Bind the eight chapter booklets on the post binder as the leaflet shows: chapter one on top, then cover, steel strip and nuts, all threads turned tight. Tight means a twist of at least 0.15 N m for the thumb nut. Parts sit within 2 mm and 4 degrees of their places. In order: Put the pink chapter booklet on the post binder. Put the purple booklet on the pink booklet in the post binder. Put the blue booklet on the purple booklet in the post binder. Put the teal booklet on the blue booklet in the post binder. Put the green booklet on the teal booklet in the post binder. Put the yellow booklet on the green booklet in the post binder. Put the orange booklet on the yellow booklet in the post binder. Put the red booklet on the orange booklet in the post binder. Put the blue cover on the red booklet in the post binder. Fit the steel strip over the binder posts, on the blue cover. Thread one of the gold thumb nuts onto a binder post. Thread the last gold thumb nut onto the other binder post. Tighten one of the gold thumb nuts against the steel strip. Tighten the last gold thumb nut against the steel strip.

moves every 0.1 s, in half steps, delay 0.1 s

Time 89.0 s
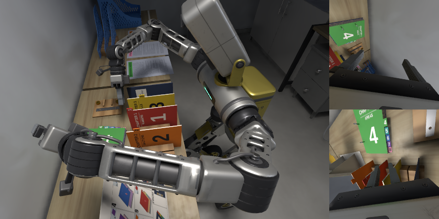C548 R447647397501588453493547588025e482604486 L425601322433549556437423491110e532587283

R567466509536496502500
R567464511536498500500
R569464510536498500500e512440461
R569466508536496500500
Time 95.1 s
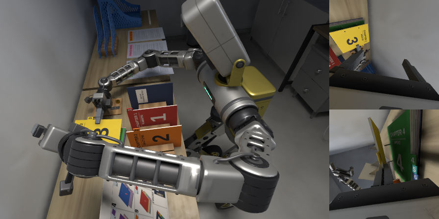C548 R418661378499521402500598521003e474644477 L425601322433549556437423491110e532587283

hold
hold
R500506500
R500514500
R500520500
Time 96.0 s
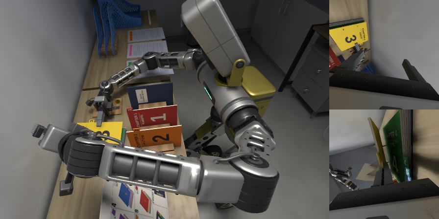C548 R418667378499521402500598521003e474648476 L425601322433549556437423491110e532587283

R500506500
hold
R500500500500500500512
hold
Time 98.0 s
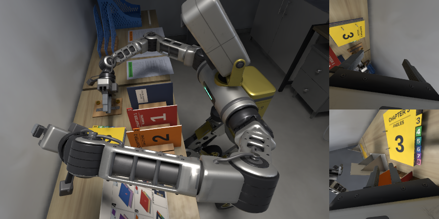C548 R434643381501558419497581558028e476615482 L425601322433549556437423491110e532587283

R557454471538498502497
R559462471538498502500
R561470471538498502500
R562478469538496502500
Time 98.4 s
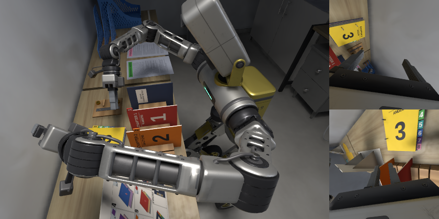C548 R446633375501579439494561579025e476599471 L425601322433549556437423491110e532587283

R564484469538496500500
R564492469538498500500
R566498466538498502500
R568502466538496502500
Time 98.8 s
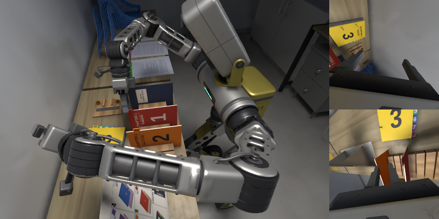C548 R460631368501593464492536593025e478586455 L425601322433549556437423491110e532587283

R570504466538496502500
R570508464536498502500
R568512464534498502500e533472406
R555520471524498501500
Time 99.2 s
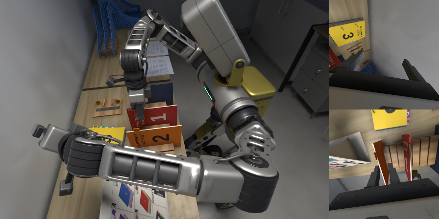C548 R475632360500600491490509599025e484579434 L425601322433549556437423491110e532587283

R539524480512498499500
R519516489
R508506496
hold
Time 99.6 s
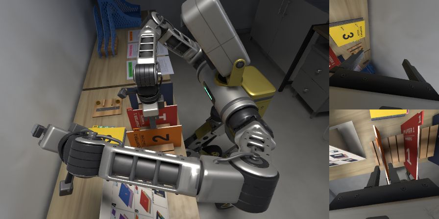C548 R482636356500600500489500599025e486579429 L425601322433549556437423491110e532587283

hold
hold
R500516500
R500532500
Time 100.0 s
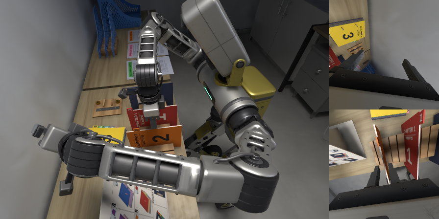C548 R482636356500600500489500599025e485579429 L425601322433549556437423491110e532587283

R500544498
R500548498
R500544498
R500532500
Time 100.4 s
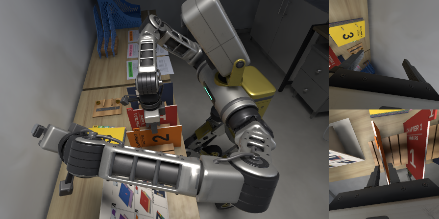C548 R482645356500600500489500599025e483582428 L425601322433549556437423491110e532587283

R500516500
hold
hold
R500500500500500500475
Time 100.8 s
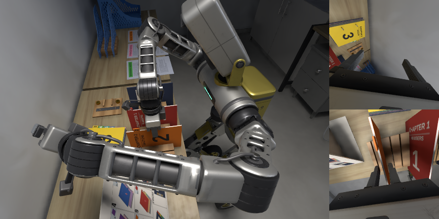C548 R482648356500600500489500599025e482583428 L425601322433549556437423491110e532587283

hold
hold
hold
R500486500
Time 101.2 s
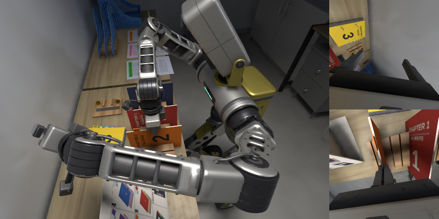C548 R482648356500600500489500599003e482583428 L425601322433549556437423491110e532587283

R500460500
R496430500
R488406503496500500500
R469412512488502499500
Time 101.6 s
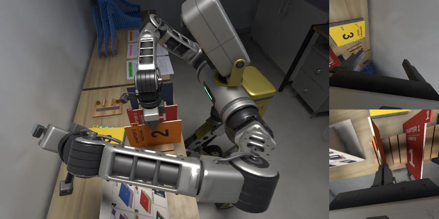C548 R481635356500600499489501599003e485579429 L425601322433549556437423491110e532587283

R437442525476502497500
R412474533466502498500
R402498537462504498500
R402508537462504498500e471544590
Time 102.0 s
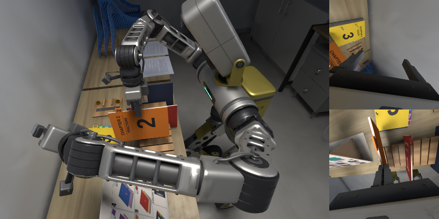C548 R462628364502596473492527596003e479583446 L425601322433549556437423491110e532587283

R402510537462502498500e476550583
R406510535460502500500
R410510533460504500500
R415512530462504498500
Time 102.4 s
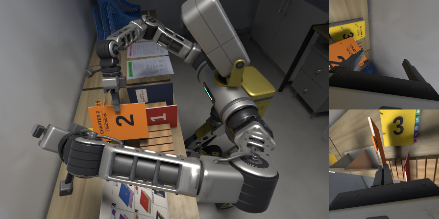C548 R444630370502586449493551586003e475595462 L425601322433549556437423491110e532587284

R423514526462504498500
R433516524462504498500
R441516521462502498500
R449518517462502498500
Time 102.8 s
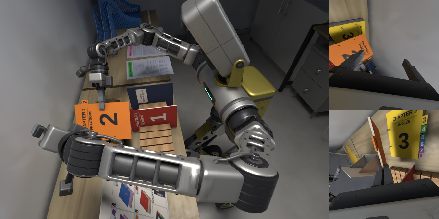C548 R429633376502568427496573568003e472609472 L425601322433549556437423491110e532587284

R459522514460504498500
R468524510460504498500
R474526507462502498500
R478536505464502498500
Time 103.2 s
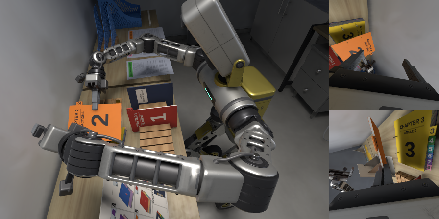C548 R421639378501541409499591541003e472624477 L425601322433549556437423491110e532587284

R480552505464504498500
R484566501470502500500
R490572499480502499500
R496570496488500499500
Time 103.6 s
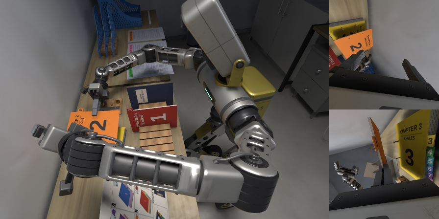C548 R418654379499523403500597523003e473640479 L425601322433549556437423491110e532587284

R500560496494500500500
R500540498
R500516500
R500502500
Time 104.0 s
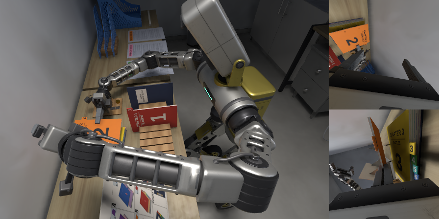C548 R418661378499521402500598521003e474646477 L425601322433549556437423491110e532587284

hold
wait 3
R500500500498500500500
hold
hold
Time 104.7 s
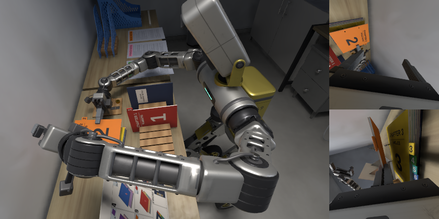C548 R418661378499521402500598521003e474646477 L425601322433549556437423491110e532587283

hold
R500506500
R500514500
R500520500498500498500
R500520500
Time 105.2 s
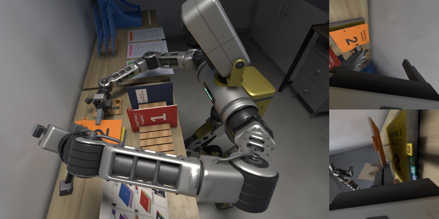C548 R418663378499521402500598521003e474647477 L425601322433549556437423491110e532587283

R500524500
R500526500502500500510
R500518500500500500507
hold
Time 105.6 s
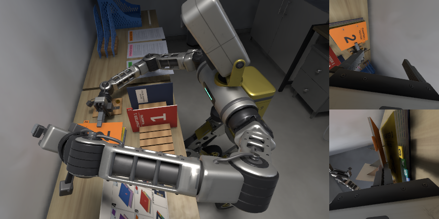C548 R418668378499520402501598520012e475650476 L425601322433549556437423491110e532587284

hold
R500500500500500500511
hold
R500500502
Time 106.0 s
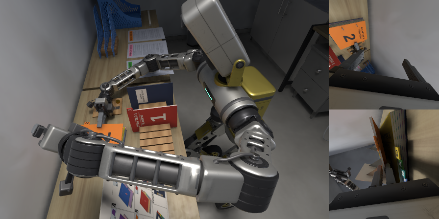C548 R418668378499520402501598520022e475650476 L425601322433549556437423491110e532587284

hold
R500500502500500500511
hold
R500500506
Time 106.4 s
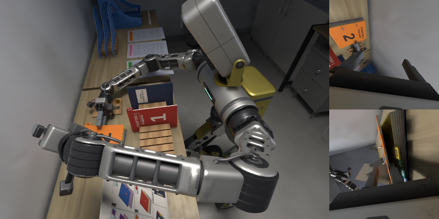C548 R418668378499520402501598520033e475650476 L425601322433549556437423491110e532587284

R501500528
R503494548502500500500e512484531
R507470550506500502500
R516446537512498501497
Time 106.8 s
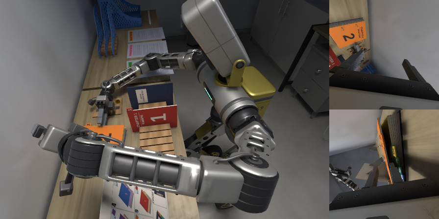C548 R418667385499521402501598521033e477647482 L425601322433549556437423491110e532587283

R531444516524498501500
R544450500534496502500
R548454493538496502500
R548456493538498502497
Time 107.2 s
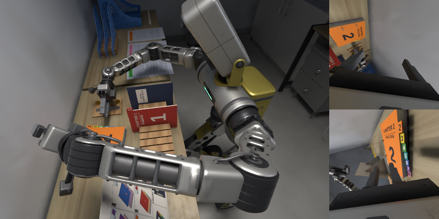C548 R425655388501539408499592539030e478632488 L425601322433549556437423491110e532587283

R548456495538498502500
R550458495538496502500
R552460493538496500500
R554464493538498500500
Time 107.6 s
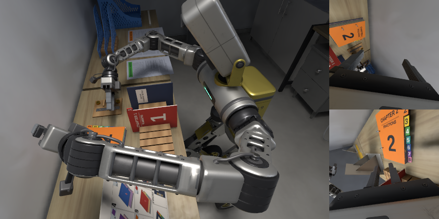C548 R436646387501564423496577564027e478617486 L425601322433549556437423491110e532587283

R554468495538498502500
R556472497538498502497
R558474495538496502500
R560478495538496502500
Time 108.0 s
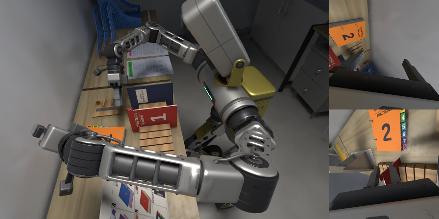C548 R448639386501583444494556583024e478604480 L425601322433549556437423491110e532587283

R562482495538496502500e503436452
R562484495538498502500
R564486495538498500500
R564488495538496500500
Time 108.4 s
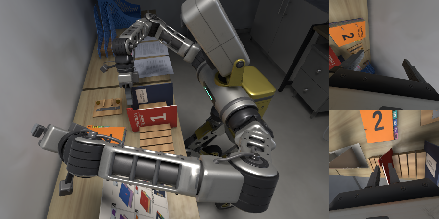C548 R461635385500595470492530595024e479592469 L425601322433549556437423491110e532587283

R566488495538496502500
R566492495534498502500
R556504493524498501500
R544514494514498499500
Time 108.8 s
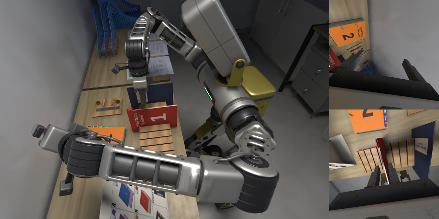C548 R475634384499600496490504599024e481583457 L425601322433549556437423491110e532587283

R526512497
hold
hold
hold
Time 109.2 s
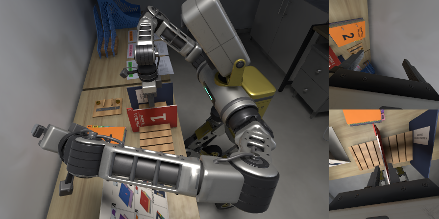C548 R479635383500600500489500599024e481582455 L425601322433549556437423491110e532587283

hold
R500516498
R500532498
R500546500
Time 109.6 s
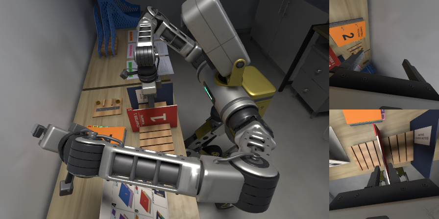C548 R479639383500600500489500599024e480584455 L425601322433549556437423491110e532587283

R498550500
R498544502
R500530500
R502516500
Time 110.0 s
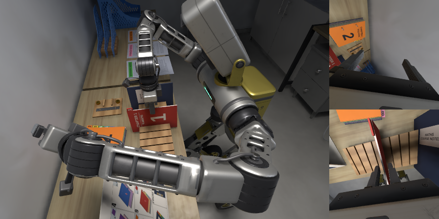C548 R479648383500600500489500599024e478587455 L425601322433549556437423491110e532587283

hold
hold
R500500500500500500476
hold
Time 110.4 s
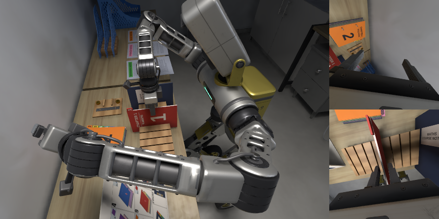C548 R479648383500600500489500599003e478587455 L425601322433549556437423491110e532587283

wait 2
R500496500
R498476500e510486499
R498450500
R494426500496500500500
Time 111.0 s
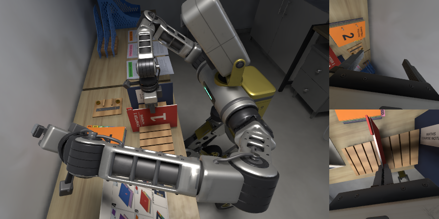C548 R479645383500600500489500599003e480585455 L425601322433549556437423491110e532587283

R488418499492502498500
R472448497480502499500
R456488498470502500500
R448512501464502498500
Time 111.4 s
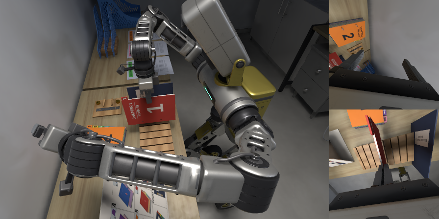C548 R475632383500599489490511599003e480585462 L425601321433549556437423491110e532587283

R448514499464502498500
R450514497464504498500
R450514497464504498500
R448514499464502498500
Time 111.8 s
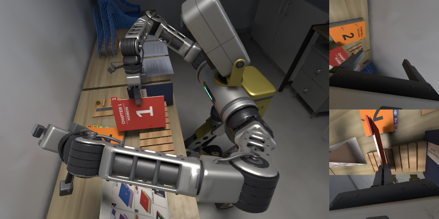C548 R464635382502593463493537593003e478596474 L425601322433549556437423491110e532587283

R446514501464502500500
R444518501464504498500
R444518501464504498500
R442520501464502498500
